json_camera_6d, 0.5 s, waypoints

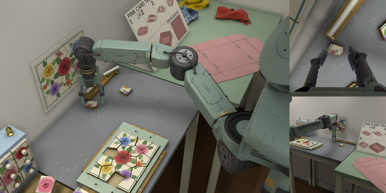R -216 9 1377, 1 74 67, 98 -12 12, 63. Base. Camera 976, -1 -74 -67
{"arm": {"position": [-0.216, 0.009, 1.377], "rotation": [-0.173, -0.662, 0.729, 0.985, -0.122, 0.123], "gripper": 0.063}, "base": [0.000, 0.000, 0.000]}

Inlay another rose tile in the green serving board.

{"arm": {"position": [-0.224, 0.013, 1.379], "rotation": [-0.173, -0.663, 0.729, 0.985, -0.122, 0.124], "gripper": 0.063}, "base": [0.000, 0.000, 0.000]}
